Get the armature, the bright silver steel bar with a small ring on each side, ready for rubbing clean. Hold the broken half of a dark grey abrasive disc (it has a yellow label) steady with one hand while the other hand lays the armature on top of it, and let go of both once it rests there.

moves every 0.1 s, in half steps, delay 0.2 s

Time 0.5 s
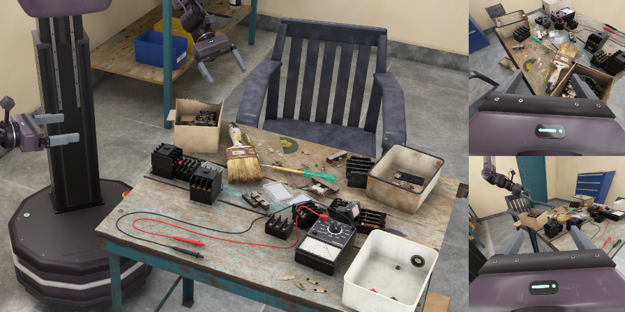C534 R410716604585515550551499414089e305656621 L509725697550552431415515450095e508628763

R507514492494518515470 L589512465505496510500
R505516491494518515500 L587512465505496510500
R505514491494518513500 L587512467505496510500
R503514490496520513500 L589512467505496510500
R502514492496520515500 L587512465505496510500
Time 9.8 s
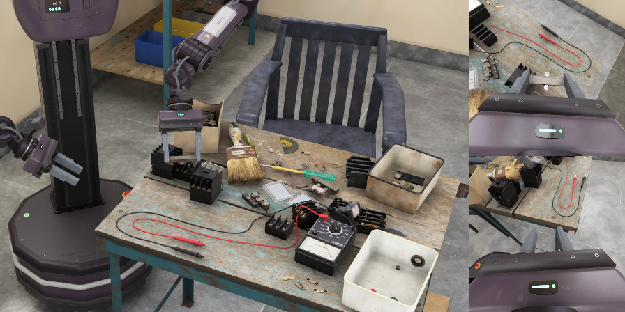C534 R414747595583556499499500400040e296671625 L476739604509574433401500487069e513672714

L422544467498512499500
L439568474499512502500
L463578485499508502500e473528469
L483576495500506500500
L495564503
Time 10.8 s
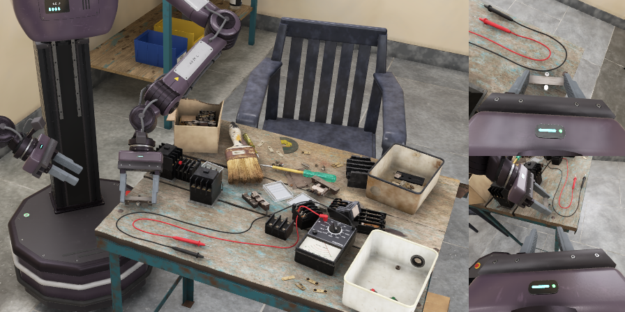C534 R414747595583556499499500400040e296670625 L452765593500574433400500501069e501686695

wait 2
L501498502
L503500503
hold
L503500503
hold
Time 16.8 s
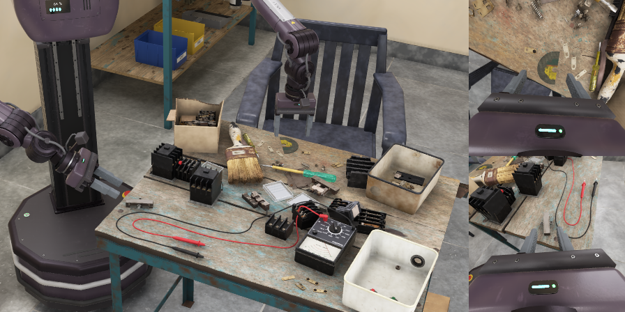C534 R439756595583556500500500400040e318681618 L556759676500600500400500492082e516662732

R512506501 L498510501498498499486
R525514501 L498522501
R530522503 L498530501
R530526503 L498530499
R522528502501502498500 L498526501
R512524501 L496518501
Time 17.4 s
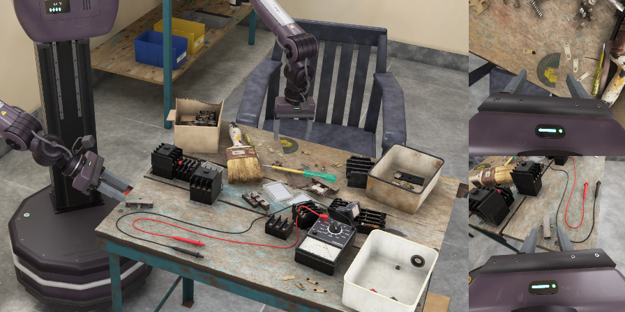C534 R444759595583556500500500400040e323683617 L556763676500600499400500491080e516663731

R506518502 L496512501
R502514501 L498510501
R499508502
hold
L498506501
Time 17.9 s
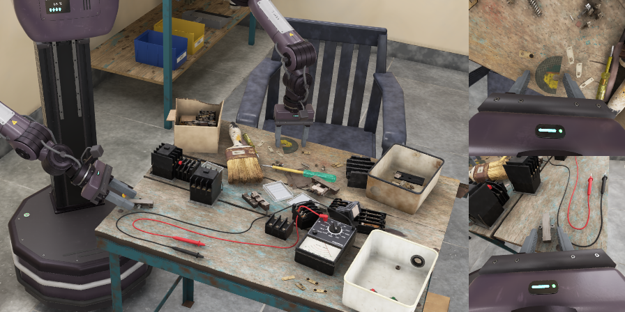C534 R448765595583555500499500400040e329687618 L556768676500600499400500491068e516665729

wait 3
R500498500
hold
hold
R498498499
hold
hold
R500498500500500500492 L498504501500500500492
L498500501
hold
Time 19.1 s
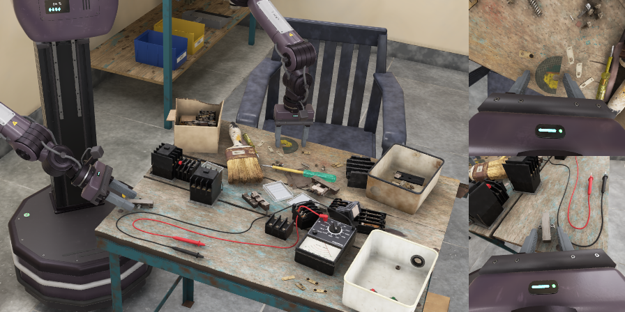C534 R448765595583555500499500400040e329687618 L556768676500600500400500491068e516666729

R498498501500500500492
R496498501500500500492 L497500503500500500492
R498500501500500500492 L495500503500500500492
R498500501500500500492
R497498503500500500492 L498500501500500500492
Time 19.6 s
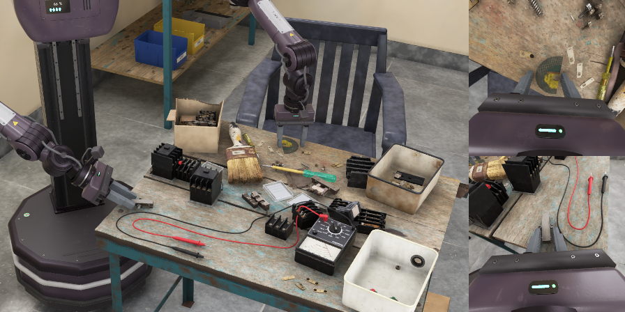C534 R448765595583555500499501400024e329687618 L556768676500600500400500491057e516665729

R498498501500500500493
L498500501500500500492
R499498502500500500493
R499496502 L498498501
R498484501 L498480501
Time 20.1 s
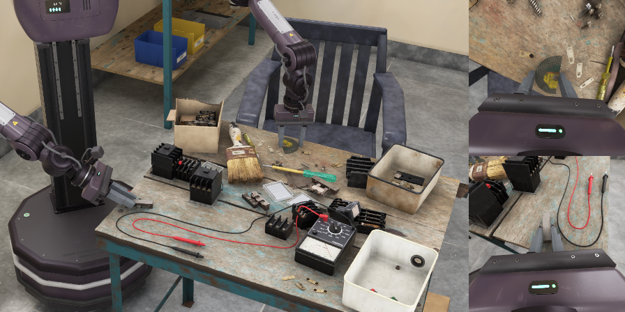C534 R448766595583556500499501400016e329687618 L556768676500600500400500490049e516665729

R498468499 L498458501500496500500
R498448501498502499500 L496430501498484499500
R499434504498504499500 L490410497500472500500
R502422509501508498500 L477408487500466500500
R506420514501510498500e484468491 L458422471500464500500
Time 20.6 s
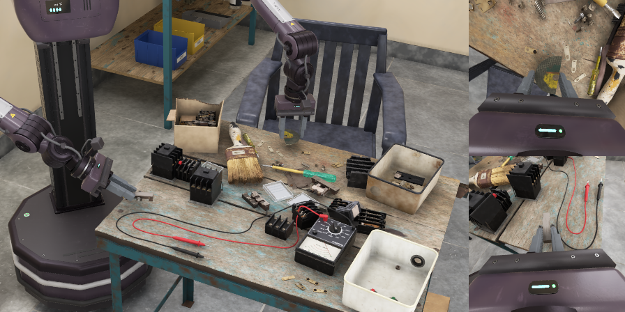C534 R448757595583556498498500400016e326684617 L555758675500600499402500482050e516662733

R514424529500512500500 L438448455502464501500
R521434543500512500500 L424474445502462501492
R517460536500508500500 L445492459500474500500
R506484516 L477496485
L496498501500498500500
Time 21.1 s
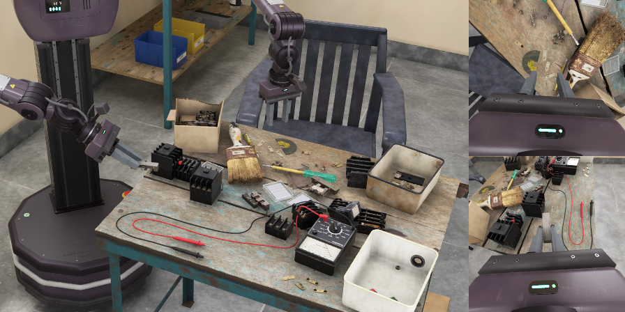C534 R452738602583556490488500401016e322677615 L541743665500600500413500451041e516659733

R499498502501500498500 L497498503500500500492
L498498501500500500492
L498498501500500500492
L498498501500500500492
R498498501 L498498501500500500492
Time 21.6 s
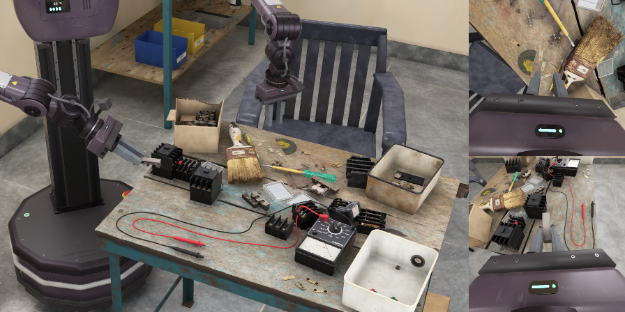C534 R453738603583555490487500401016e322677615 L540743664500600500414500449022e516659732

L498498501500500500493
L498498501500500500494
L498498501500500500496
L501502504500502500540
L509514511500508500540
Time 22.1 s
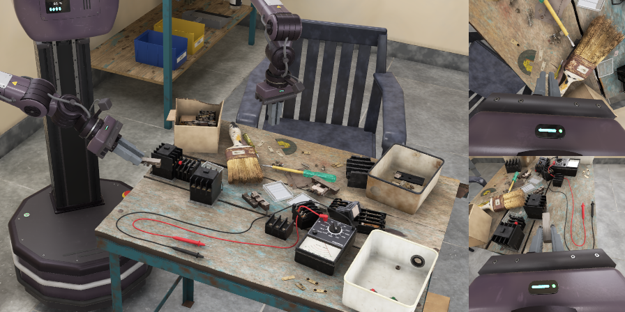C534 R453738603583555490487500401016e322677615 L540743664500600500414500449002e516659732

L523530521500512500540
L535546531498518499540
L542554535499522498540
L540552534501522498540
L532542526500518500540
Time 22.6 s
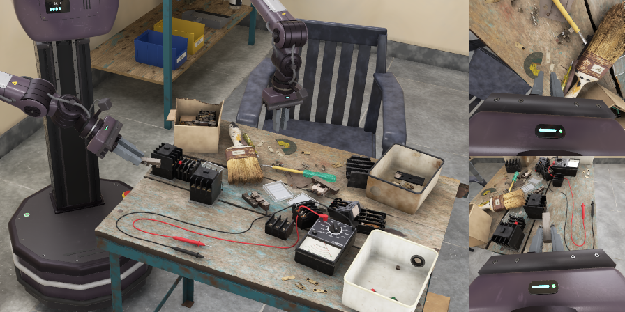C534 R453738603583555490487500401016e322677615 L547751669500600500409500459020e516660733

L522528519500514500526
L513518514501508498500
L506506508
hold
L498498501498500499500
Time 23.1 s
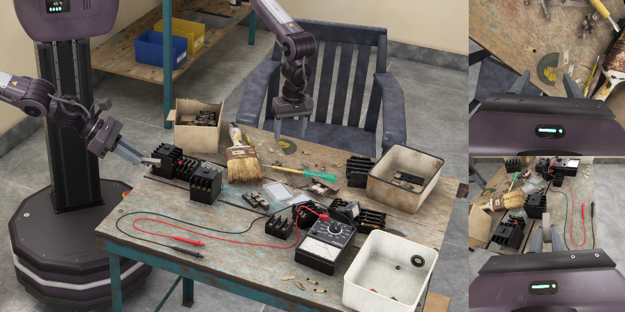C534 R453738603583555490487500401016e322677615 L554761675500600500404500471068e516663732

hold
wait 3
L496496501
hold
hold
L496512501
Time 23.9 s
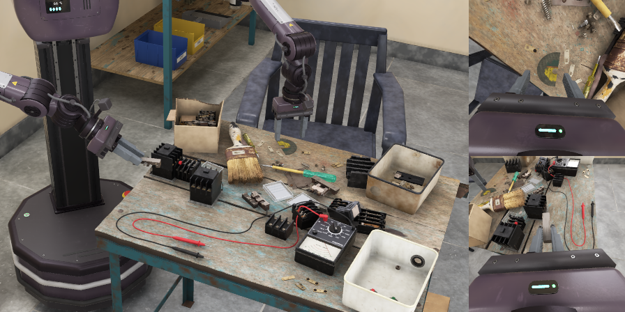C534 R453738603583555490487500401016e322677615 L554761675501600499404500471068e516663732

L494526500
L496530501
L498526501
L498520501
L498514501500500500500
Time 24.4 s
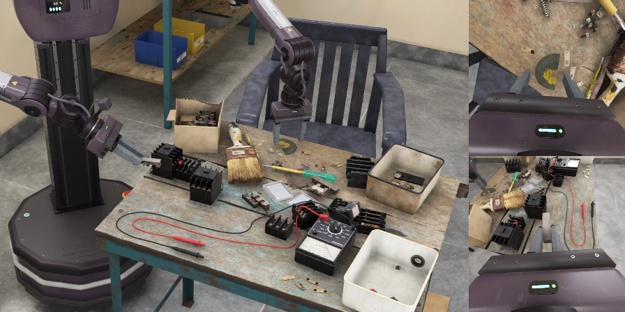C534 R453738603583556490487500401016e322677615 L554765675501600499404500471068e516664731

L498506501
hold
hold
L498502501500500500492
L498500501
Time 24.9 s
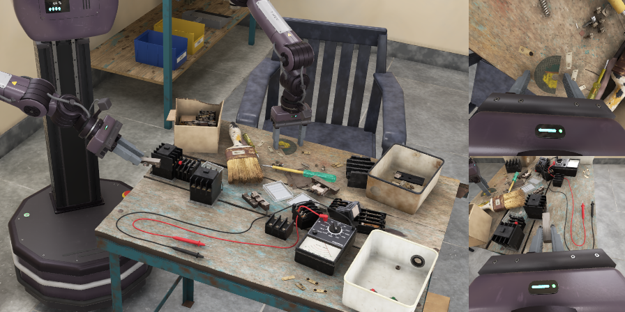C534 R453738603583555490487500401016e323677615 L554768675500600499404500471068e516666730

L498498501
hold
L496498501500500500492
hold
L498498501500500500492
L498498501
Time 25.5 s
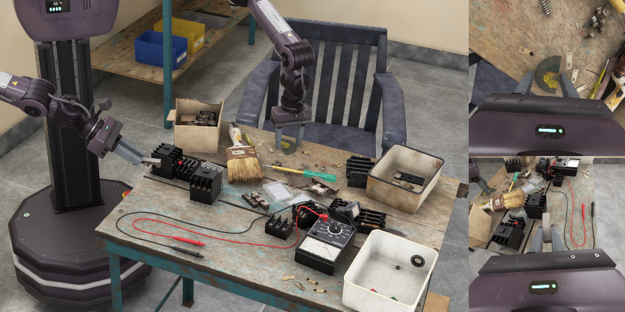C534 R453738603583556490487500401016e323677615 L554768675500600500404500471052e516666730

L498498501500500500492
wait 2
R500492508 L498480501
R504486516 L498460501500498500500
R511484528 L498434501500488500500
R519488543500502500500 L492416498500478500500
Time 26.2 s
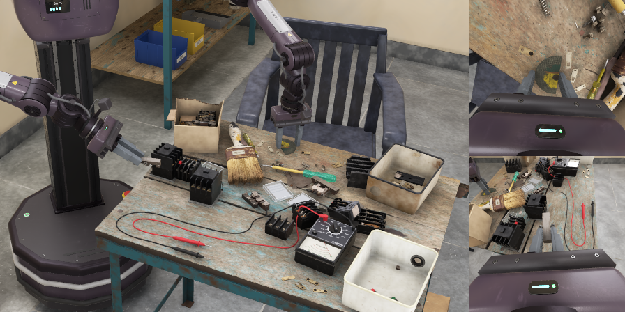C534 R453737604583556490487500401016e322677615 L554767674500600500404500472049e516665730

R524490555500506500500 L479410488500472500500
R526490560500510500500 L460418474500468500500
R528492562500512500500 L439442458500468500500
R528492562500512500500 L426470445502470501500
R528494562500512500500 L420488439500470500500e503504459
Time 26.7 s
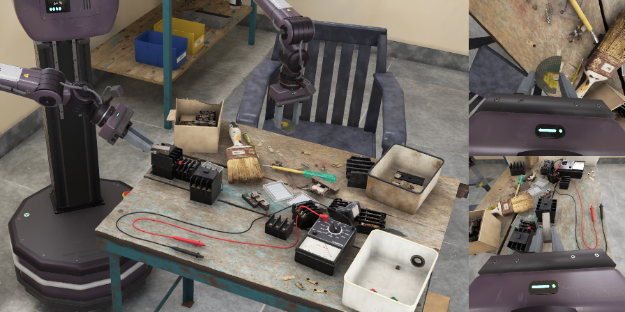C534 R459735616582556486483500401016e327679615 L549747671500600499412500452049e516659735

R528494560501512498500 L418496439500468500500e502496457
R525494557501510498500 L416498438500468500500e501496446
R521496550500510500500 L415498440500468500500e500488444
R517496540500508500500 L417498441500468500500e497484437
R513496533500506500500 L418496439500468500500e494478436
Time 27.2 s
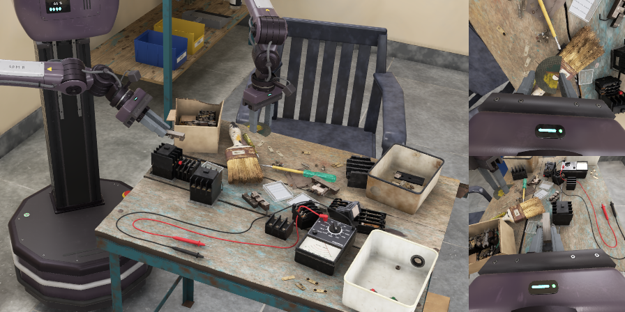C534 R467733632580556477472500404016e339686617 L528743655501600500430500429049e517659726

R509496526498504499500 L417498441500470500500e490478426
R505498518498504499500 L422498444500472500500e488474428
Re512500501 L431498451499474502500e483474435
R499498504 L443496459500478500500e483478443
L459498469500484500500e486480456
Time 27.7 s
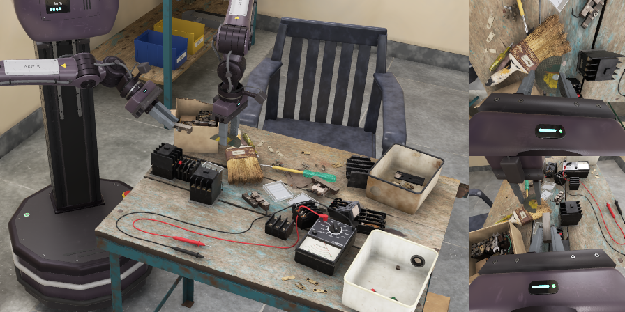C534 R471733640578556472467500406016e347689620 L506743639501600500453501412049e514653708

L470498481498488499500e488482469
L484498491e491492481
L492498498e496498491
hold
hold
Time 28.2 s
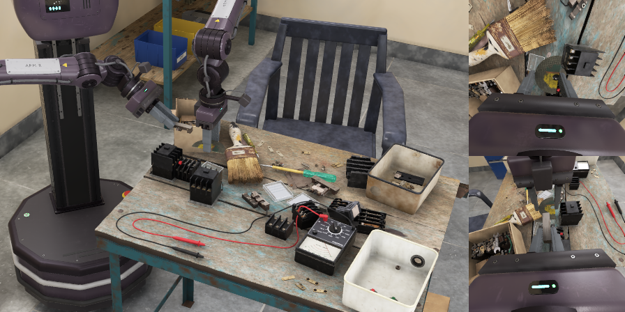C534 R472733640578556472466500406016e347688619 L496743631501600500466500406049e511648699

hold
hold
hold
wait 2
R514500496
R535504487
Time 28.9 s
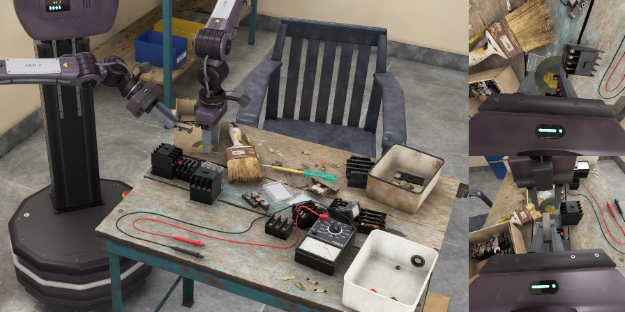C534 R472733640578556472466500406016e347688619 L496743631501600500466500406049e511648699

R549506481
R556506481502502499500
R554506480
R547508482
R535510487
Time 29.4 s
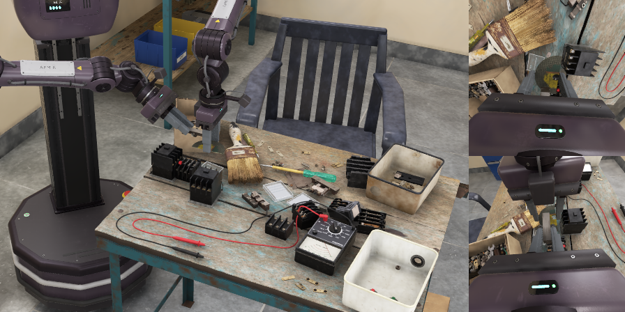C534 R484735636578556472466501406016e355688622 L497743631501600500466500406049e511648699

R521512493498500499500
R509514498
R502514499
hold
hold
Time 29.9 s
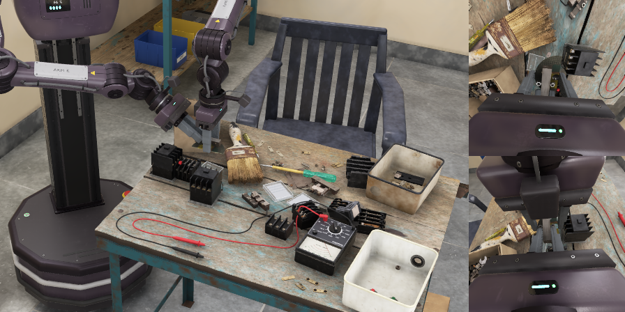C534 R491739633578556472466500406016e363689624 L496743631501600500466500406049e511648699

hold
hold
R496500501500500500510
R498500501500500500509
hold
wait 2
